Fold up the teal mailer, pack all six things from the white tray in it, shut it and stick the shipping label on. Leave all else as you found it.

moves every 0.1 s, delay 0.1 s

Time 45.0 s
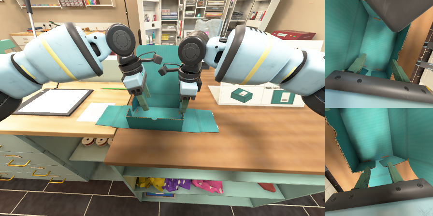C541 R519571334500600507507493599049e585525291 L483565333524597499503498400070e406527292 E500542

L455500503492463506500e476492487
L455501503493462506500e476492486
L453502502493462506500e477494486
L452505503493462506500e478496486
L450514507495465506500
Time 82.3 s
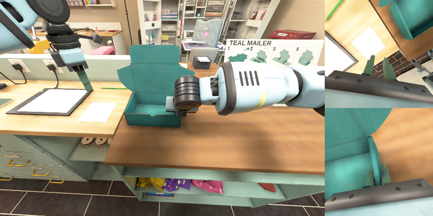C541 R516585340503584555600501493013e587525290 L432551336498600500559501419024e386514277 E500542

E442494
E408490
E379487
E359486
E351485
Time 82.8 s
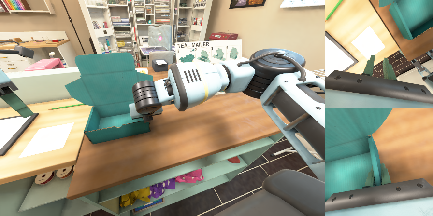C539 R471586338481583552594501533013e556526321 L395552301498600499586501449024e376515229 E477540

E356485
E372487
E398489
R500512502 E433493
hold
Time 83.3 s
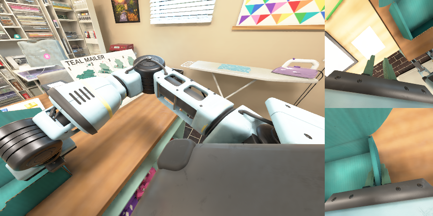C535 R406587295452583527551501586013e483527337 L372553218499600498599501516024e404516151 E437535

hold
hold
hold
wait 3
E505500
E520498
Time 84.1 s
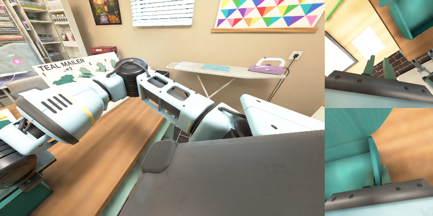C534 R401587288450583524544501590013e474528335 L373554208499600498597501524024e411516144 E432535

E542496
E568493
E594491
E617489
E638487
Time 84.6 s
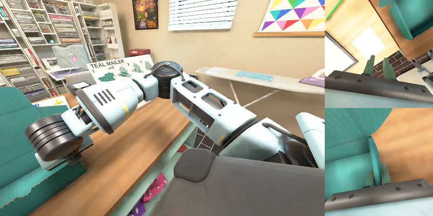C532 R424588314460583538569501572013e508528337 L373554246499600498600501493024e389517174 E450533

E654486
E667485
E676484
E680483
E679483
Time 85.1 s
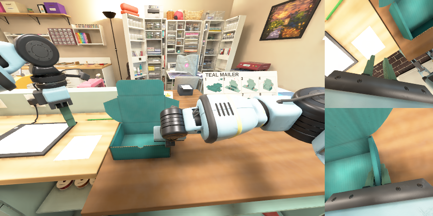C528 R514590338502583555600501495013e586530290 L430556333498600500560501420024e385519273 E499529

E673484
E662485
E648486
E629488
E607490
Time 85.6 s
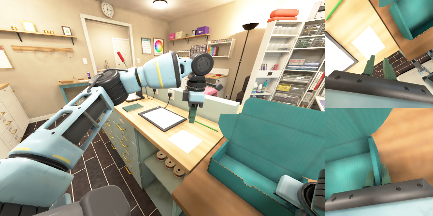C523 R594592282544583533559501419013e601532196 L537558345498600502475501403024e463521342 E550524

E583492
E556495
hold
hold
hold
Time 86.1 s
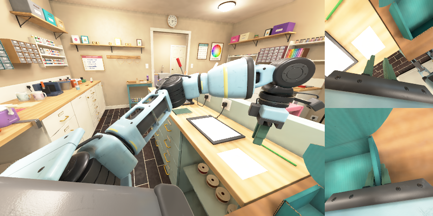C521 R608593243553583515525501403013e583533160 L577559322499600502442501419024e507521346 E572522

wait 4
E495500
E476503
E445508
E411513
E383518
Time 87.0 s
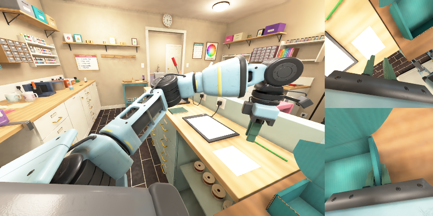C522 R606592252552583519533501405013e588532167 L570559328499600502448501414024e498521347 E567523

E367520
E366520
E380518
E407513
E444508
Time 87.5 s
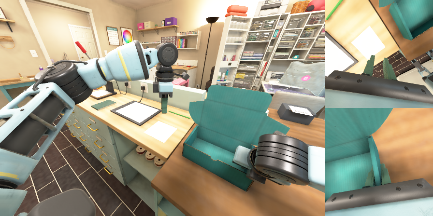C528 R568590314530583546584501445013e605530236 L492556352498600501512501401024e424519323 E529528

hold
hold
hold
hold
hold
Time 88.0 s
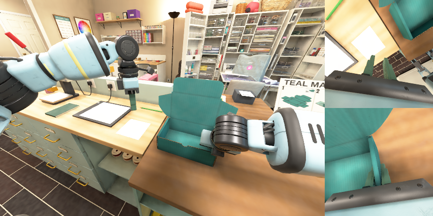C529 R549589327520583551593501463013e602530257 L468556349498600501531501405024e406518307 E518530

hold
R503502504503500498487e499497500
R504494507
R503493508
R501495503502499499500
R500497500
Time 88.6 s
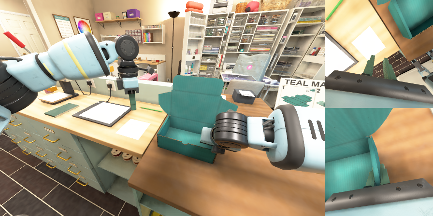C529 R550588328521582552593500463009e601528257 L468556349498600500531501405024e406518307 E518530

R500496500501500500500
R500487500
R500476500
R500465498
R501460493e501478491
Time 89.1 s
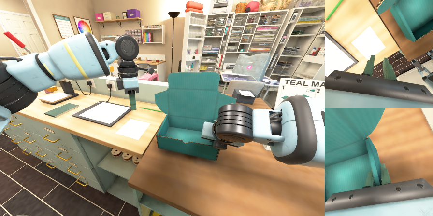C529 R550580328521582553593500463014e601525256 L468556349498600500531501405024e406518307 E518530

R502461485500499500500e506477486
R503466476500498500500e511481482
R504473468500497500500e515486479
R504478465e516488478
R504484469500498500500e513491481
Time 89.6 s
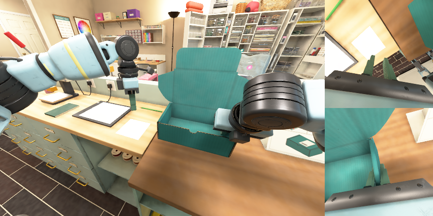C529 R551562316520582554594500466009e605515248 L468556349498600500531501405024e406518307 E518530

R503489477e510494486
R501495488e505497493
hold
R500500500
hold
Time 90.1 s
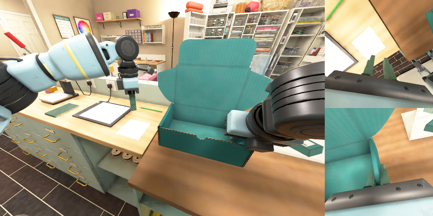C529 R552558308519582554595500468009e609512242 L468556349498600500531501405024e406518307 E518530

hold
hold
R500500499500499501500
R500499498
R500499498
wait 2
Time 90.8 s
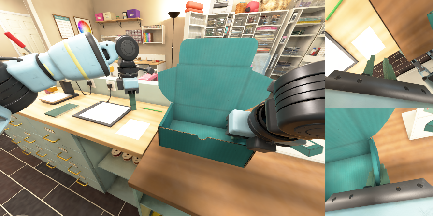C529 R552557308518582554595500468009e610512241 L468556349498600500531501405024e406518307 E518530

hold
B500501500
B500504500
B499507501
B499511501
B499514501
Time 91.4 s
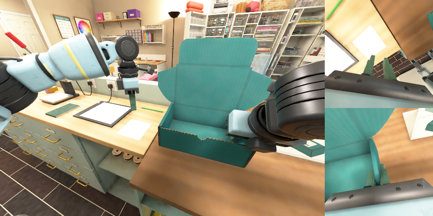C529 R552558308518582554595500468009e610512241 L468556349498600500531501405024e407518307 E518530

B499516500
B498519500
B498522501
B498524501
B498526501
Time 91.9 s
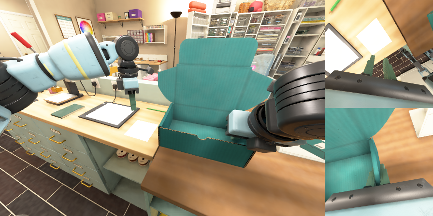C529 R552557308518582554595500468009e611512241 L468556349498600500531501405024e407518307 E518530

B497529501
B497531501
B497533501
B497534502
B497536502
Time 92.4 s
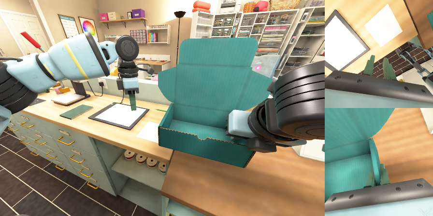C529 R552557308518582554595500468009e612512241 L468556349498600500531501405024e408518307 E518530

B497537501
B496538501
B496539502
B497540502
B497540501
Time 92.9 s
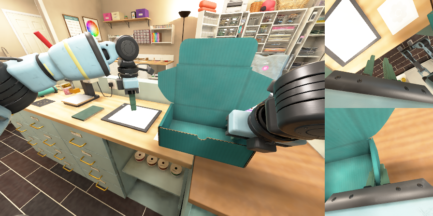C529 R552557308518582554595500468009e612512241 L468556349498600500531501405024e408518307 E518530

B496540501
B496539502
B497539502
B497539501
B497538501
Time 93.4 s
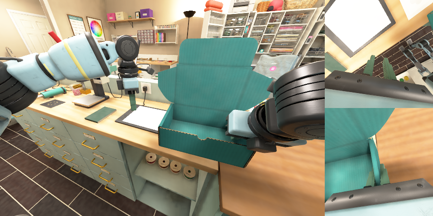C529 R552557308518582554595500468009e612512241 L468556349498600500531501405024e408518306 E518530

B496536501
B497535502
B497534501
B497532501
B497529501
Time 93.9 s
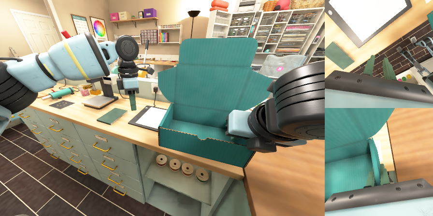C529 R552558308518582554595500468009e612512241 L468556349498600500531501405024e408518306 E518530

B498527501
B498525501
B498523501
B498520501
B498517501
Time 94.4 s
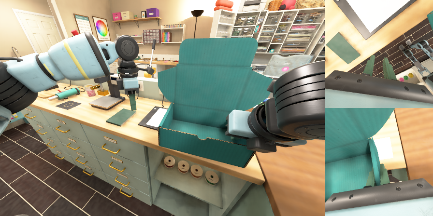C529 R552557308518582554595500468009e611512241 L468556349498600500531501405024e407518306 E518530

B499515501
B499512500
B499508500
B500505500
hold
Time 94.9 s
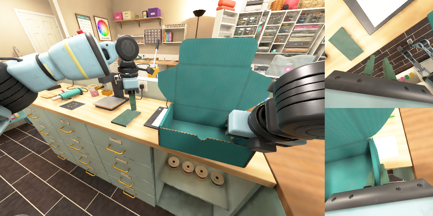C529 R552557308518582554595500468009e611512241 L468556349498600500531501405024e407518307 E518530

B501503503
B502506509
B505510517
B508515524
B510520530
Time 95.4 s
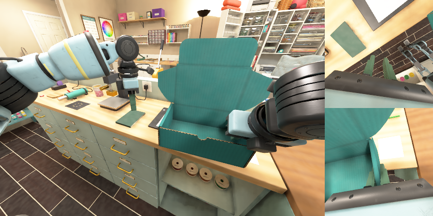C529 R552557308518582555595500468009e611512240 L468556349498600501531501405024e408518307 E518530

B511524535
B512527541
B514530546
B515533551
B516535554
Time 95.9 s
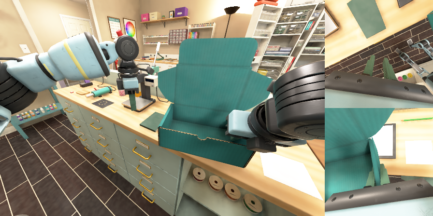C529 R552557308518582554595500468009e612512237 L468556349498600501531501405024e409518307 E518530

B517537557
B518538558
B518539559
B517539560
B517539559
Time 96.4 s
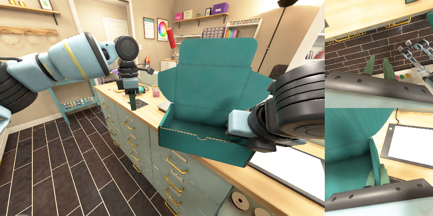C529 R552558308518582554595500468009e612512236 L468556349498600500531501405024e410518307 E518530

B517537557
B516536554
B515533551
B514531547
B513528543
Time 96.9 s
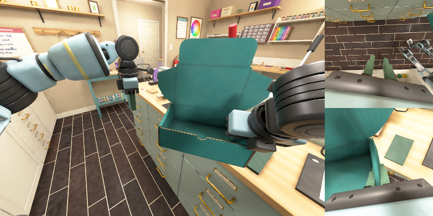C529 R552558308518582554595500468009e612512237 L468556349498600500531501405024e410518307 E518530

B511524538
B510520531
B508516524
B506511518
B503507511
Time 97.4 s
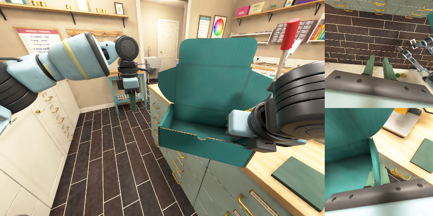C529 R552558308518582554595500468009e611512239 L468556349498600500531501405024e408518307 E518530

B502503505
B506502507
B514505518
B523510530
B533515542
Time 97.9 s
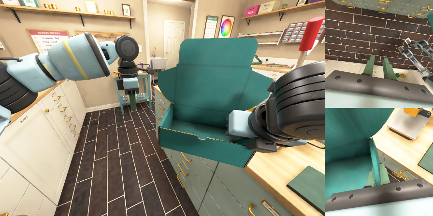C529 R552557308518582555595501468009e610513239 L468555349498600501531502405024e407518307 E518530

B541519552
B547523561
B552525567
B556527573
B558529577
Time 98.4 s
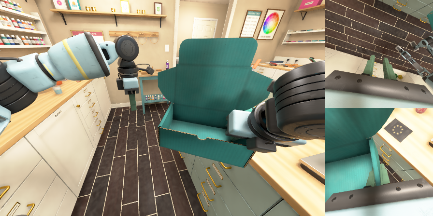C529 R552557308518582554595500468009e611512234 L468556349498600501531501405024e409518306 E518530

B559530579
B559530578
B558528576
B555526571
B550524565
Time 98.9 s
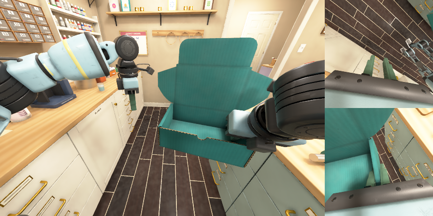C529 R552558308518582554595500468009e611512234 L468556349498600500531501405024e409518305 E518530

B544522558
B537518549
B530513539
B521509527
B511505515
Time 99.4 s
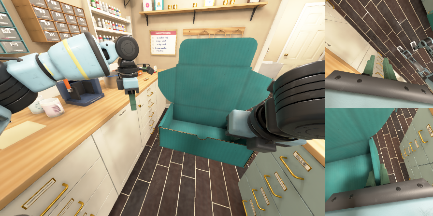C529 R552558307518582554595500468009e611512238 L468556349498600500531501405024e408518306 E518530

B504501505
B504499500
B508499499
B514500500
B520500500
